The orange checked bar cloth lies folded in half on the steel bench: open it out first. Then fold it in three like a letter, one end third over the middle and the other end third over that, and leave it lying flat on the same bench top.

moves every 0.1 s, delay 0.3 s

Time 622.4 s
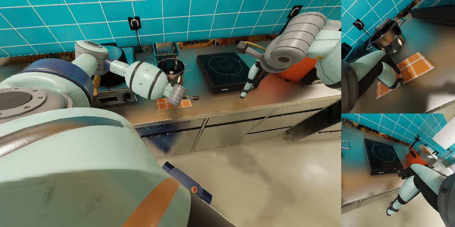C556 R568576332500600500557500582096t515488623i521606624m504606625r487607622e610520250 L503629355500600506516506401005t516468622i517440623m506457571r490460563e429556344

L497501504t500509501i499500499
L497501507t500510501i499497500
L497502507499500500500t501512500i500495500
L498503504498500500500t500513499i500491500
L498503501498500499500t501514499i500490500
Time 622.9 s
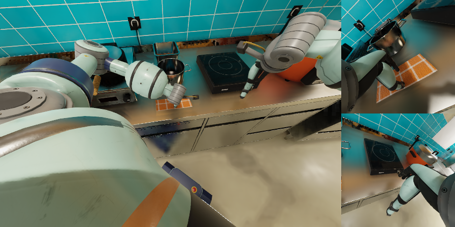C556 R568576332500600500557500582096t515488623i521606624m504606625r487607622e610520250 L503628357499600507516507401024t515481625i515429625m506457574r490460566e429556344

Lt501512499
Li500496500
Lt501503500
L499501498500500501500t501499500
Lt501497500
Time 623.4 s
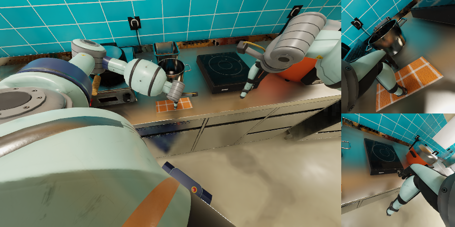C556 R568576332500600500557500582096t515488623i521606624m504606625r487607622e610520250 L503629359500600504516504401047t515498624i515417625m506457574r490460566e427555344

Lt500496500
Lt500497501i500502500
L499501498t500494501
L499501497t500492501i500504500
L499502496t500494500
L499502496t500494500i500504500
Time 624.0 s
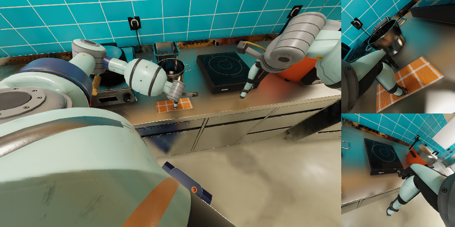C556 R568576332500600500557500582096t515488623i521606624m504606625r487607622e610520250 L503629359500600504516504401046t515497624i515417625m506457574r490460566e427555344

L499502496t500492500i500503500
L499502496501500500500t500494500i500504500
L499502496i500504500
L499502496t500495500i500504500
L499502496i500504500
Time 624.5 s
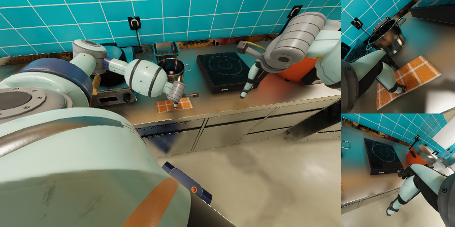C556 R568576332500600500557500582096t515488623i521606624m504606625r487607622e610520250 L503629357500600504516503401036t515490624i515422625m506457574r490460566e428556344

L499502496t500494500i500504500
L499502496i500504500
L499502496t501495500e510499503
Lt501496500e510501502
Lt500496500
